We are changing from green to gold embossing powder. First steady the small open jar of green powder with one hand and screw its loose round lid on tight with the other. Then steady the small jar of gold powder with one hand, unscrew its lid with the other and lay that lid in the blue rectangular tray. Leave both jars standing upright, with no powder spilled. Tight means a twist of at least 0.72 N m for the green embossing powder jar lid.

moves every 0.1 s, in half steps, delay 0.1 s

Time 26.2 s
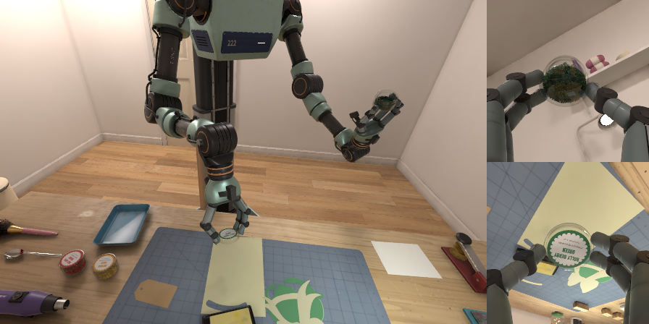C531 R497610344513595472578508562048t500467645i512532646m488532646e438560422 L594542393484417447411535472041t500527644i512467647m488470646e566550482

R616452501497472500500
R610440506497472500500
R604430511496472501500
R598424514496472501500
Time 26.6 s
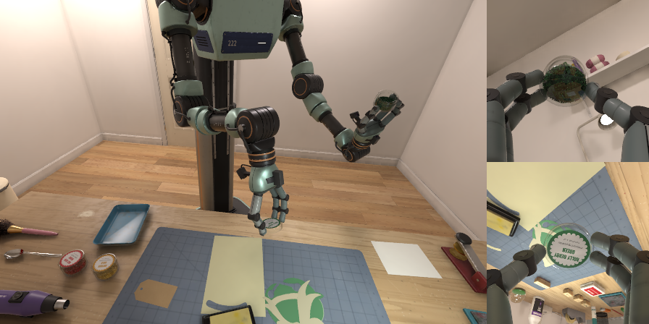C531 R522599344519595473563509577048t500467645i512532646m488532646e461560421 L594542393484417447411535472041t500527644i512467647m488470646e566550482

R595420516494472500500
R591418520496470501500
R588416523496470501500
R587410525496470501500
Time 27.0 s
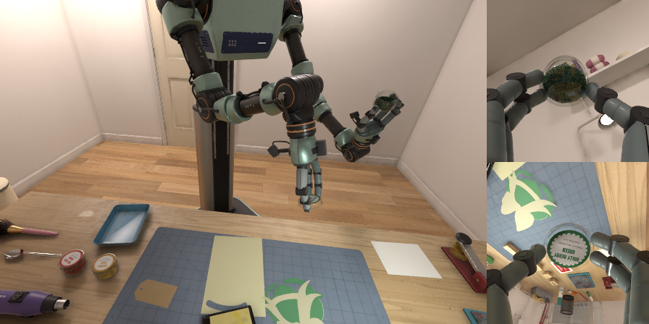C531 R543582347524594475544513589048t500467645i512532646m488532646e480554420 L594542393484417447411535472041t500527644i512467647m488470646e566550482

R581408531497466500500
R575404533499464498500
R570404535502460496500
R568402539509454495500
